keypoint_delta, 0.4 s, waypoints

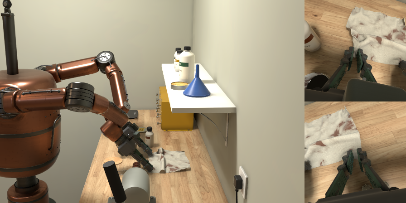R -23 786 1536, 67 74 1, 2 0 -100, 14. L -26 780 1705, 67 74 1, 2 0 -100, 12. Camera 811, 0 28 96, 100 1 0

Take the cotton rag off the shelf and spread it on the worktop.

R500501488499500512499500486 L499493504500501495500501504
